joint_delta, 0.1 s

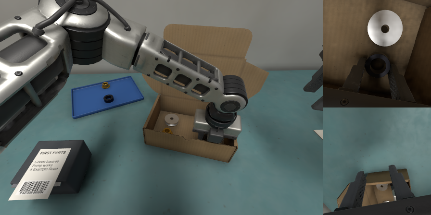R joints 113 56 -89 110 -80 99 -33, 426 -237 223, 17 -1 -99, -98 3 -17, 41. L joints 104 -2 -116 89 95 -63 87, 424 -64 19, 17 -1 -98, -3 -100 0, 39. Torso joints 308. Base. Head 12 42. Camera 122 18 408, 73 16 -67, 21 -98 0

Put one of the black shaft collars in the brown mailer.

L499501499502498501501514
